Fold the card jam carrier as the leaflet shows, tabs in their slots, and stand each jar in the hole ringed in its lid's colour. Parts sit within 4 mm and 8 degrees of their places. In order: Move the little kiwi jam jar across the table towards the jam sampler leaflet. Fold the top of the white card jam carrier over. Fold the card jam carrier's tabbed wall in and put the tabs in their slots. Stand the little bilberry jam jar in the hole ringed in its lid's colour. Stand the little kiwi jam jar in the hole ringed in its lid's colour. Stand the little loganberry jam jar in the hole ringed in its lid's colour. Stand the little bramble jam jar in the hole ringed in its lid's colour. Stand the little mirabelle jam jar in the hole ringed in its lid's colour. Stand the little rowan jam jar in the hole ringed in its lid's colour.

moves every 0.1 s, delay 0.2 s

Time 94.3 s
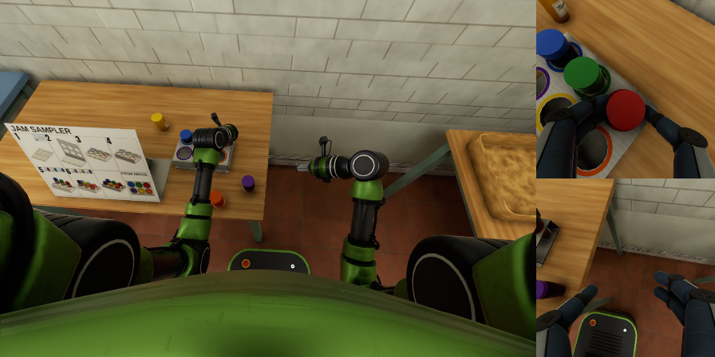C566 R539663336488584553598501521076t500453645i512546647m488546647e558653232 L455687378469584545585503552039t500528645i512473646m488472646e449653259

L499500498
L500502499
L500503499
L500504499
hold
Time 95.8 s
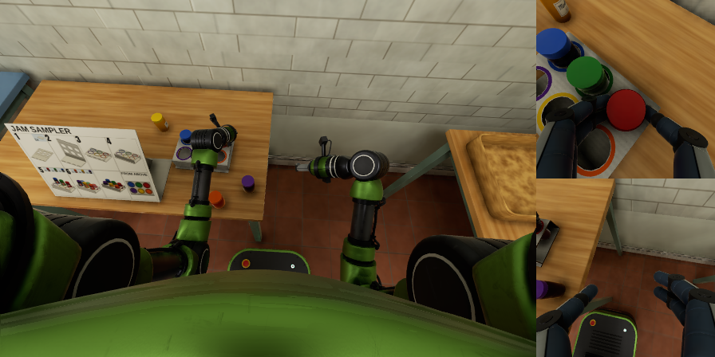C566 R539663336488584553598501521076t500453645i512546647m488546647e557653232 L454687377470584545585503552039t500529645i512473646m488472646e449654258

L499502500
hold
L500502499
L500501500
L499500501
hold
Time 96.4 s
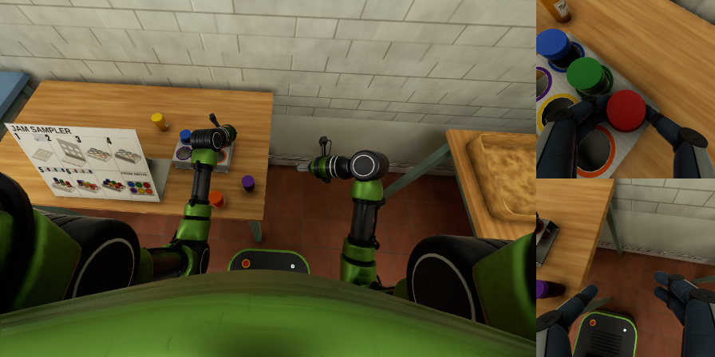C566 R539663336488584553598501521076t500453645i512546647m488546647e557653232 L454688378470584545585503552039t500529645i512473646m488472646e449654258

L498500501
L499499502
hold
L500499501
L500498502
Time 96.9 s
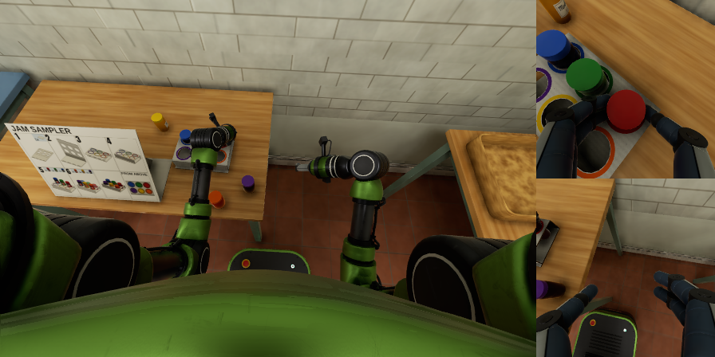C566 R539663336488584553598501521076t500453645i512546647m488546647e557653232 L453687378470584545585503552039t500529645i512473646m488472646e449653259

L500499502
L500501501
hold
hold
L501502500
L500502499
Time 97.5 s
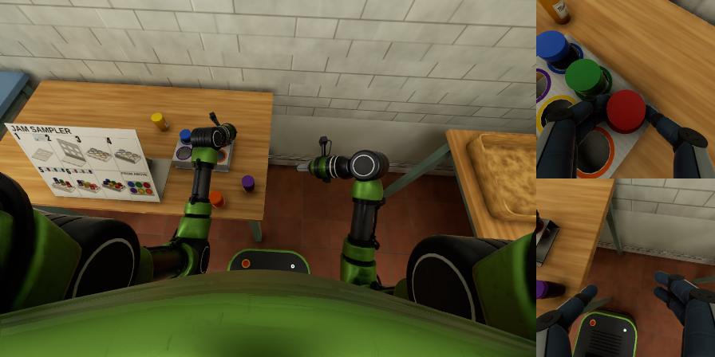C566 R539663336488584553598501521076t500453645i512546647m488546647e557653232 L454687379470584545585503552039t500529645i512473646m488472646e449653259

L501501500
L501500501
L502500501
L502499500
hold
L502499500
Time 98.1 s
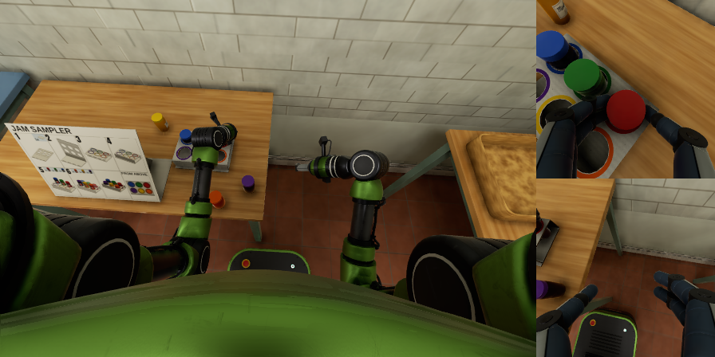C566 R539663336488584553598501521076t500453645i512546647m488546647e557653232 L454687379469584545585503552039t500529645i512473646m488472646e449653260

L502498500
L503498500
L502500499
L501501499
hold
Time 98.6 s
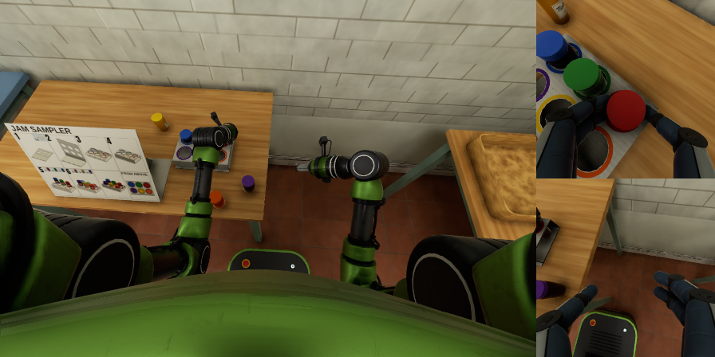C566 R539663336488584553598501521076t500453645i512546647m488546647e558653232 L455687379469584545585504552039t500529645i512473646m488472646e449653260

L500502499
L500502499
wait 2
L501500498
hold
L502500497
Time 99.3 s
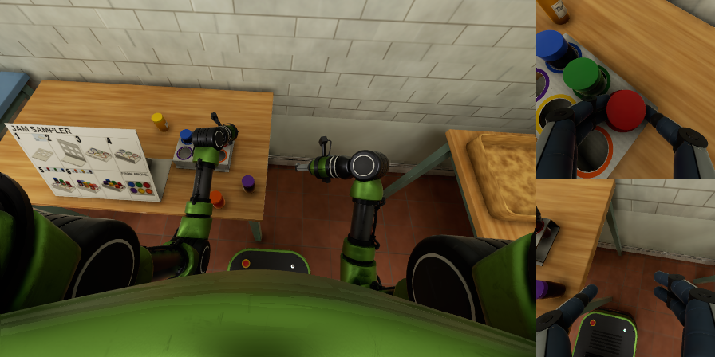C566 R539663336488584553598501521076t500453645i512546647m488546647e558653232 L455687379469584545585503552039t500529645i512473646m488472646e449653260

L502499497
L501499497
hold
L501498497
L501500497
L501501498
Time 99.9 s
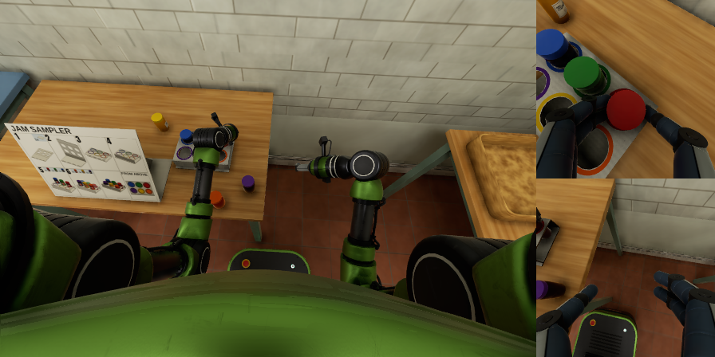C566 R539663336488584553598501521076t500453645i512546647m488546647e558653232 L455687378469584545585503552039t500529645i512473646m488472646e449653259

L501502498
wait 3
L500500497
hold
L501500496
L500499496
hold
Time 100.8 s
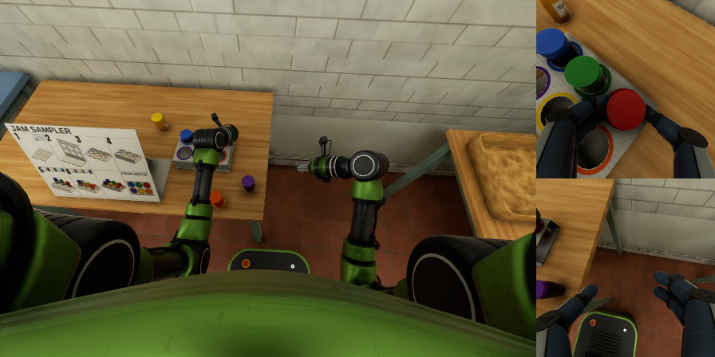C566 R539663336488584553598501521076t500453645i512546647m488546647e558653232 L455687378469584545585503552039t500529645i512473646m488472646e449653258

L499499497
L498498497
L497499498
L498501499
hold
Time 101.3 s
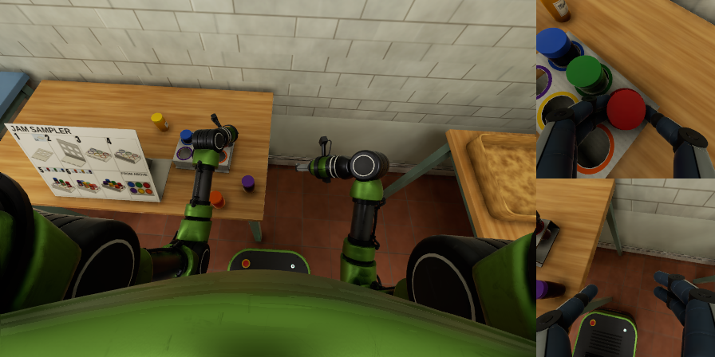C566 R539663336488584553598501521076t500453645i512546647m488546647e557653232 L455687377470584545585503552039t500529645i512473646m488472646e449654258

L499502499
L500502499
L500503500
L500502500
L499501499
L499500498
L499501498
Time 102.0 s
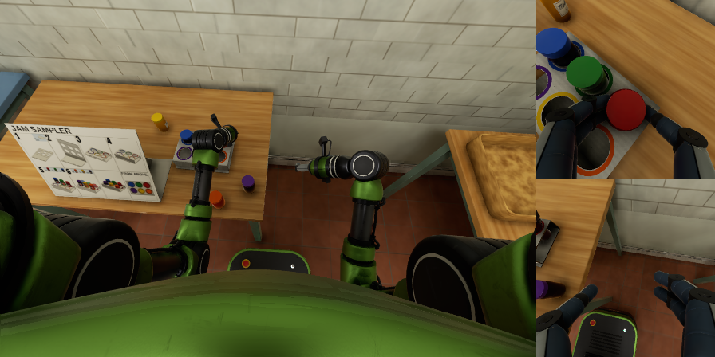C566 R539663336488584553598501521076t500453645i512546647m488546647e557653232 L455687377470584545585503552039t500529645i512473646m488472646e449654258

L499502498
hold
L499503499
L499502499
L498501498
hold
L498502499
hold
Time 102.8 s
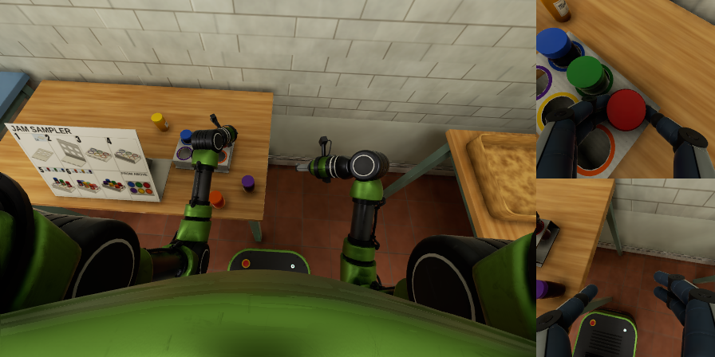C566 R539663336488584553598501521076t500453645i512546647m488546647e557653232 L454687377470584545585503552039t500529645i512473646m488472646e449654258

L499502499
hold
L498502499
L497501499
L498501500
hold
L499502500
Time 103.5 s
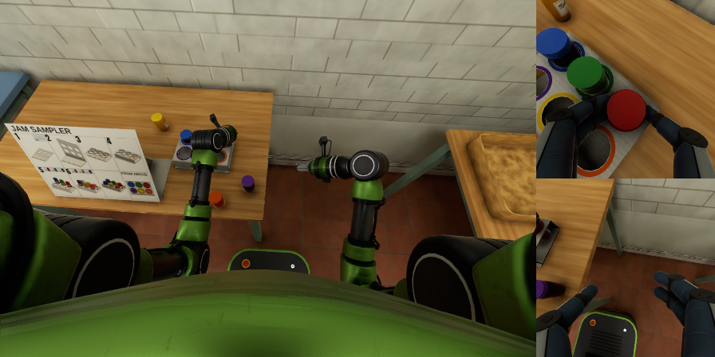C566 R539663336488584553598501521076t500453645i512546647m488546647e557653232 L454688377470584545585502552039t500529645i512473646m488472646e449654258

L499503499
hold
L497501500
hold
L499502499
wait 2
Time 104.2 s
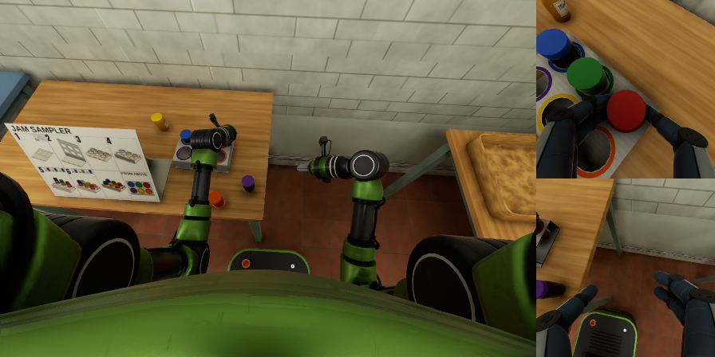C566 R539663336488584553598501521076t500453645i512546647m488546647e557653232 L454687377470584545585502552039t500529645i512473646m488472646e448654258

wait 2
L498501500
L496500501
hold
L496499502
L498499500
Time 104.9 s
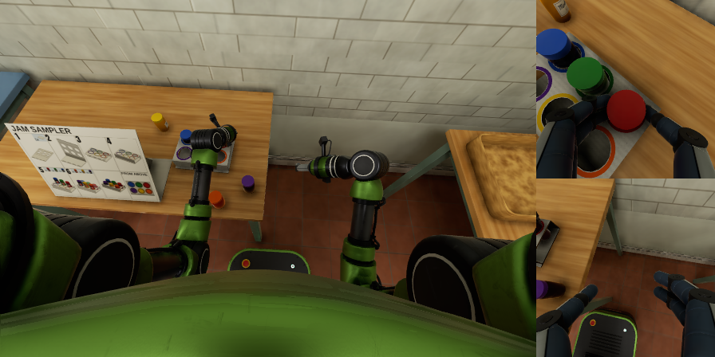C566 R539663336488584553598501521076t500453645i512546647m488546647e557653232 L454687377470584545585502552039t500529645i512473646m488472646e449654258

L500501499
hold
L501502499
hold
Lt500479494m500517495
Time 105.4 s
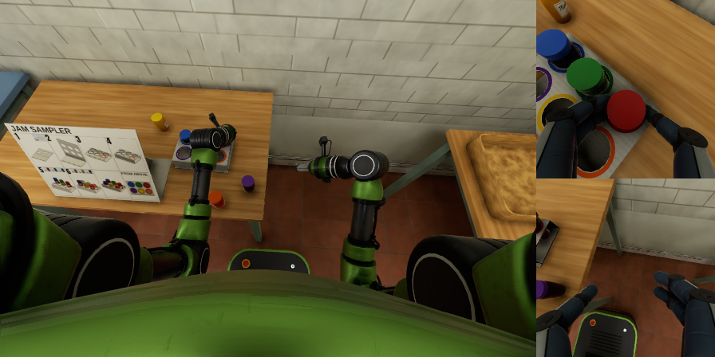C566 R539663336488584553598501521076t500453645i512546647m488546647e557653232 L453687378470584545585503552039t500529645i512473646m488472646e449653258

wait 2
L500500499500500500500t500489497i500508498m500509498
Lt500501500i500501500m500501500
Lt500502500i500499500m500499500
Lt500503500i500497500m500498500
Lt500503500i500496500m500496500
Lt500507500i500492500m500493500
L500499500i500493500m500492500
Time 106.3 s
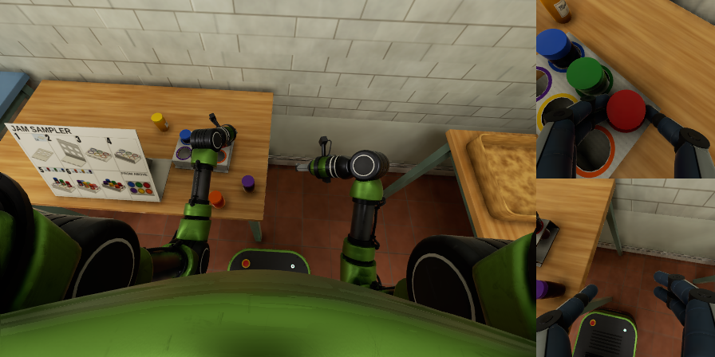C566 R539663336488584553598501521076t500453645i512546647m488546647e558653232 L454687378470584545585503552043t500531645i512471646m488470646e449653258

Lm500495500
Li500498500
hold
L500495498
L501487497500501500500
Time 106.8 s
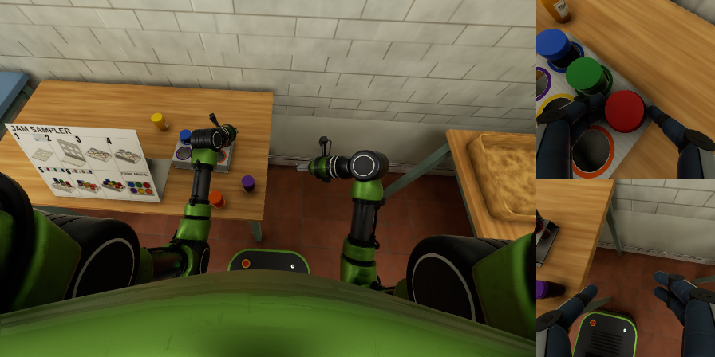C566 R539663336488584553598501521076t500453645i512546647m488546647e557653232 L454688378470584545585503552058t500538645i512463646m488463646e449653258

L504479491500504500500t500501500i500499500m500499500
L509474482499509500500
L515476471499515500500t500502500i500497500m500498500
L519483462499519500500t500502500
L521490457499522499500t500503500i500497500m500497500
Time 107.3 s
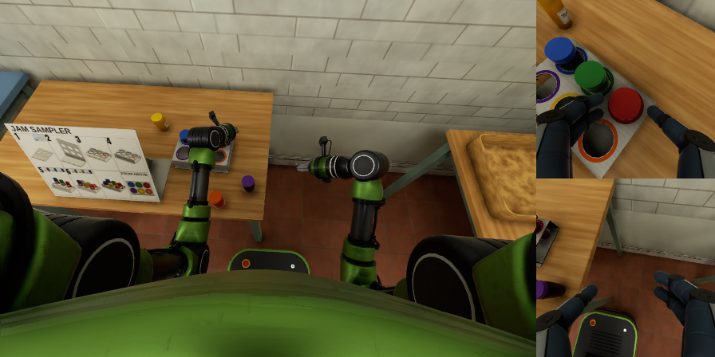C566 R539663336488584553598501521076t500453645i512546647m488546647e557653232 L455681374472584546588503547059t500538645i512463646m488462646e449654257

L522493455499523499500
L523495454499524499500t500503500i500497500m500497500
L523496454499524499500
L524496454499524499500t500503500i500497500m500497500
L523496454499524499500
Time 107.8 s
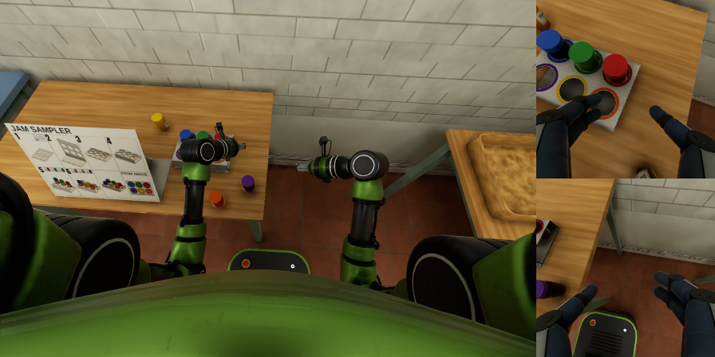C566 R539663336488584553598501521076t500453645i512546647m488546647e558653232 L464677358488585552598503518065t500542645i512459646m488459646e448654244

L523496454499525499500t500503500i500497500m500497500
L523496454499525499500
L523496455499524499500t500502500i500497500m500497500
L522496458499522499500m500498500
L519497463499519499500t500502500m500498500
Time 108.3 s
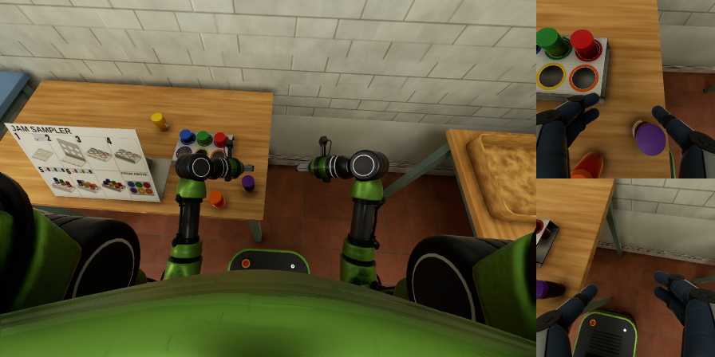C566 R539663336488584553598501521076t500453645i512546647m488546647e558653232 L474676339506585552599502484072t500545645i512456646m488456646e447652232

L515498470499516499500
L511498478499512499500
hold
hold
hold
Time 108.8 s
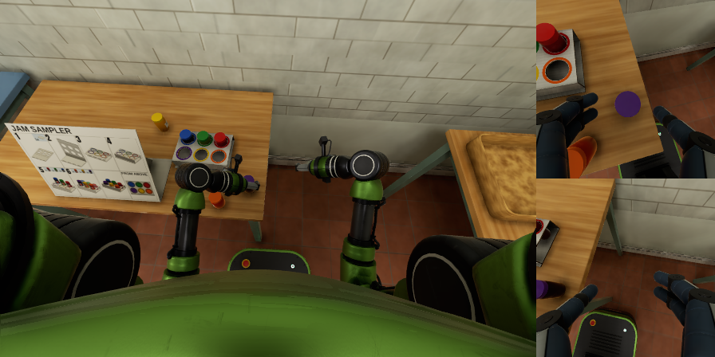C566 R539663336488584553598501521076t500453645i512546647m488546647e557653232 L481675327519586548592501461076t500547645i512455646m488454646e445651224

hold
hold
L501508501t500497500i500502500m500502500
L502516503t500493500i500506500m500506500
L503525505500499500500t500498500i500502500m500502500
L504528506t500491500i500507500m500507500
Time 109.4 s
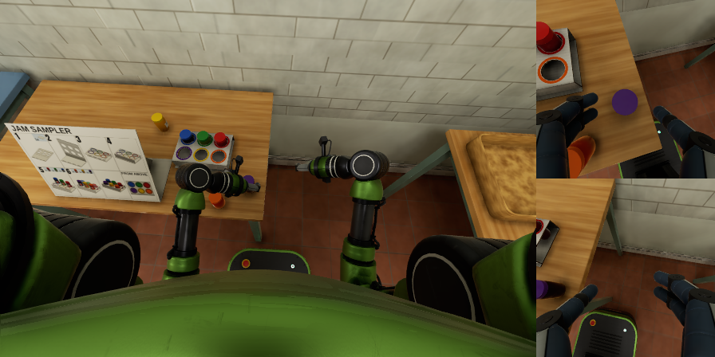C566 R539663336488584553598501521076t500453645i512546647m488546647e557653232 L482676326520586547592501460074t500546645i512455646m488455646e445651224

L504528505500499499500t500498500i500502500m500502500
L503525505t500493500i500505500m500505500
L502517503t500502500i500500501m500500501
Lt500502500i500499500m500499500
Lm500499500
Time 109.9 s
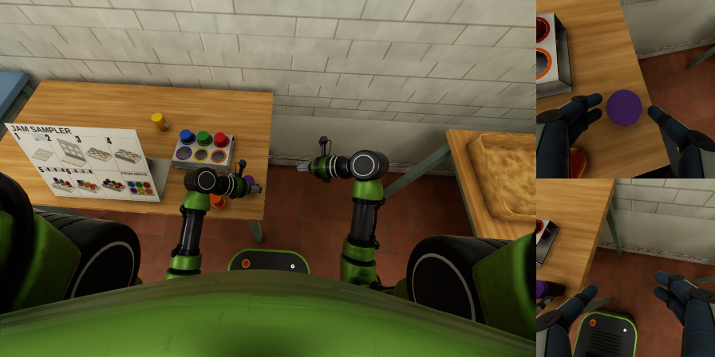C566 R539663336488584553598501521076t500453645i512546647m488546647e557653232 L483687329520586547592500461060t500538645i512461646m488461646e445651224

Lt500495500i500504500m500505500
Lt500488500i500512500m500512500
Lt500488500m500512500
Lt500489500i500512500m500512500
Lt500496499i500503499m500504499
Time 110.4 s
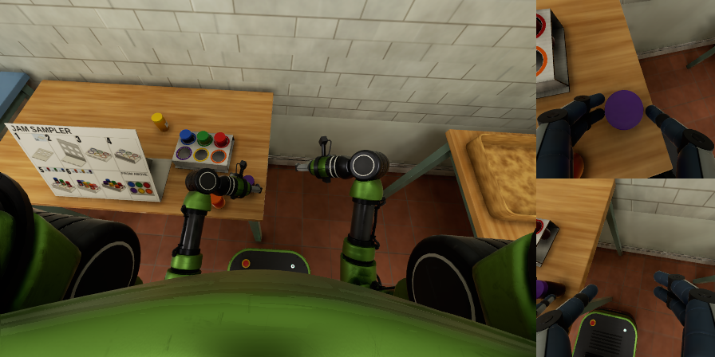C566 R539663336488584553598501521076t500453645i512546647m488546647e557653232 L484688329520586547592500461050t500534646i512466647m488466647e445651224

Lt500490497i500507498m500508498
Lt500482493i500512496m500514495
Lt500481493i500514496m500515495
Lt500479493i500517496m500518495
Lt500480494
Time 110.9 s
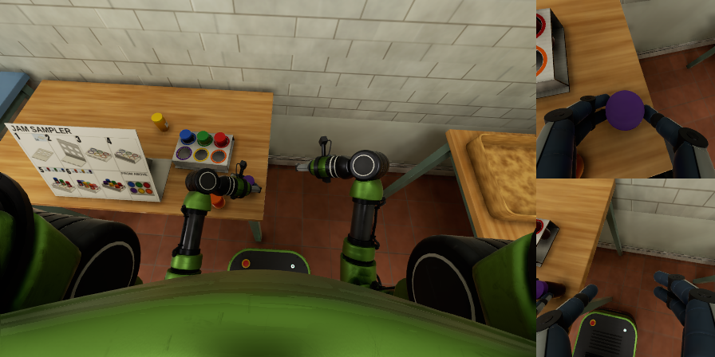C566 R539663336488584553598501521076t500453645i512546647m488546647e558653232 L484688329520586547592500461039t500527644i512471646m488471646e445651224

Lt500481494
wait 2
L499489499500499500500
L498477500500498500500
L494461503500495500500
L488449506500491501500
L478442510500486501500
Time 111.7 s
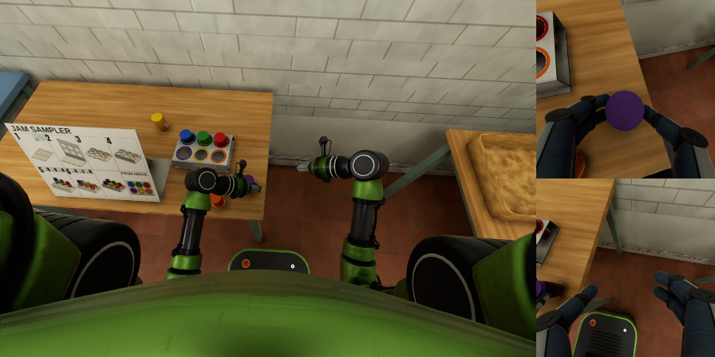C566 R539663336488584553598501521076t500453645i512546647m488546647e558653232 L483686329520586547592500462039t500527644i512472646m488471646e445651225

L469443515499482501500
L457455521499480501500
L447469527499478501500
L439483531500478501500
L436492532500479501500
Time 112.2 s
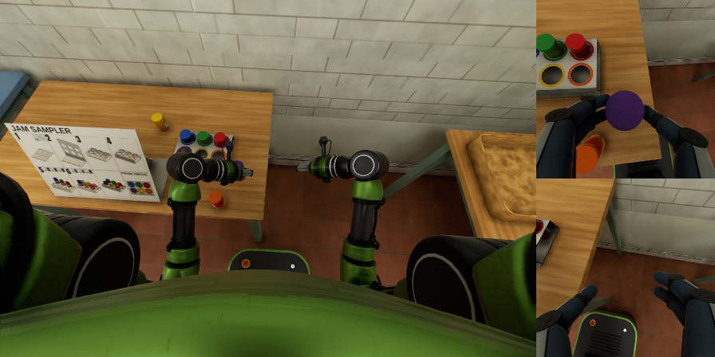C566 R539663336488584553598501521076t500453645i512546647m488546647e557653232 L474665334510586550598500479039t500527644i512472646m488471646e447652231

L434497533500479502500
L434499533500480502500
L434499533500480502500
L434499533500480502500
L434500533500479502500
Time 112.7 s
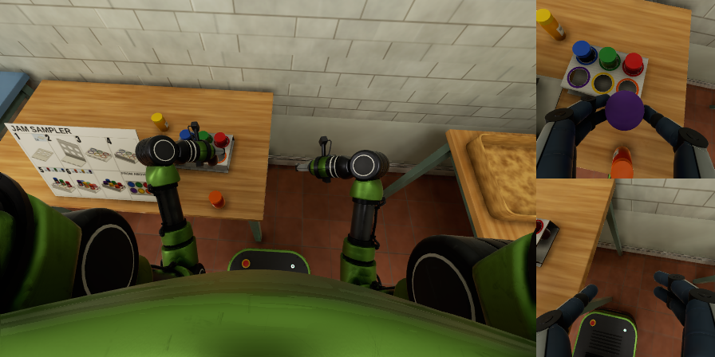C566 R539663336488584553598501521076t500453645i512546647m488546647e558653232 L448661347495587550600501509039t500527644i512472646m488471646e449654244

L436504533500479501500
L447517527500481501500
L461530520500484501500
L478535511500489501500
L489531504500493501500
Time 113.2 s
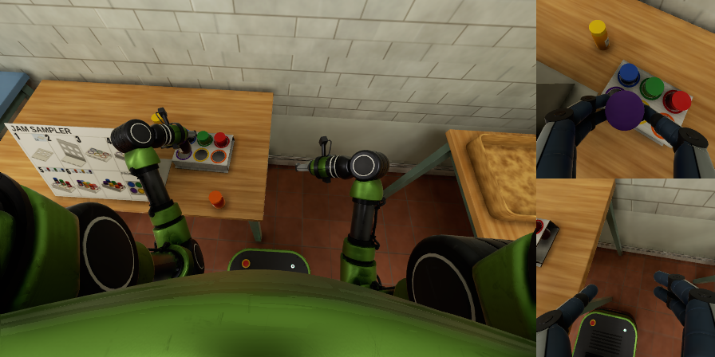C566 R539663336488584553598501521076t500453645i512546647m488546647e558653232 L422663360480587545593502536039t500527644i512472646m488471646e445654257

L497521500
L500511499
hold
hold
hold
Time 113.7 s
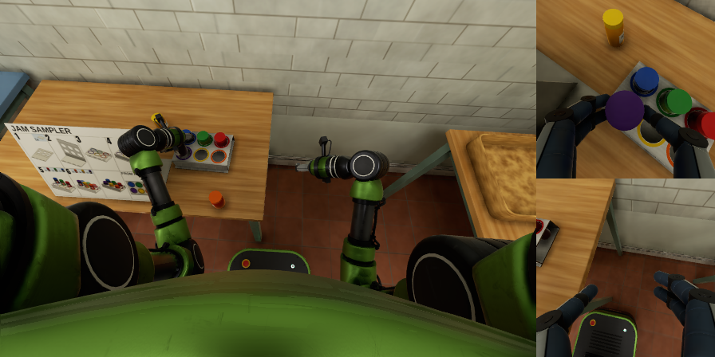C566 R539663336488584553598501521076t500453645i512546647m488546647e558653232 L416674363475587542589503545039t500527644i512472646m488471646e445654256

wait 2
L500500500
L500502500
L500504500
L501505499
L501506499
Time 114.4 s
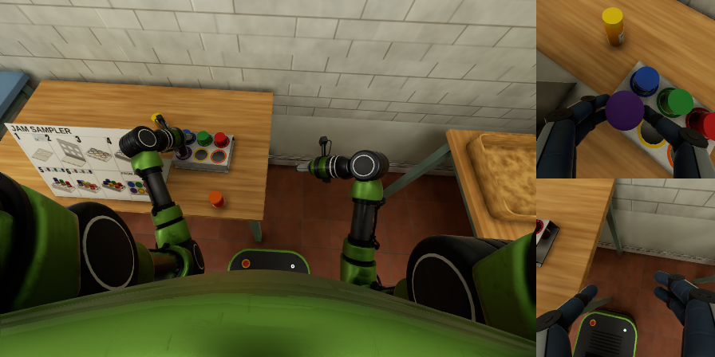C566 R539663336488584553598501521076t500453645i512546647m488546647e558653232 L416675363475587543589503545039t500527644i512472646m488471646e445654256

L501506499
L500506499
L500506499
L500506499
L500506498
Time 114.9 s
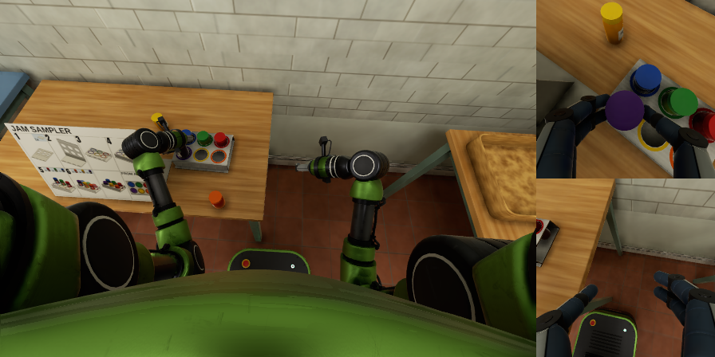C566 R539663336488584553598501521076t500453645i512546647m488546647e558653232 L416678364475587543589503545039t500527644i512472646m488471646e446654255

L500506498
L500506498
L501506499
L500507499
L500507499
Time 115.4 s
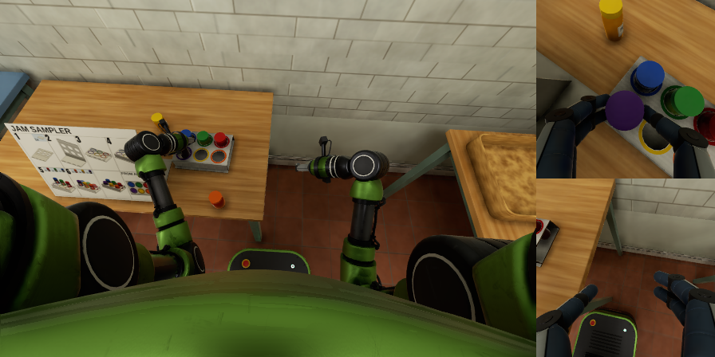C566 R539663336488584553598501521076t500453645i512546647m488546647e558653232 L416681363475587543589503545039t500527644i512472646m488471646e446654254

L500506499
L501506499
L501506499
L501506499
L500506499
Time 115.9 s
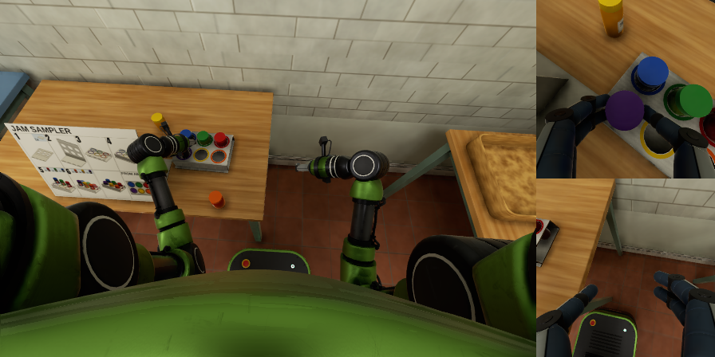C566 R539663336488584553598501521076t500453645i512546647m488546647e558653232 L416684363475587543589503545039t500527644i512472646m488471646e446654253

L500506499
L500506499
L500505499t500481495i500517495
hold
hold
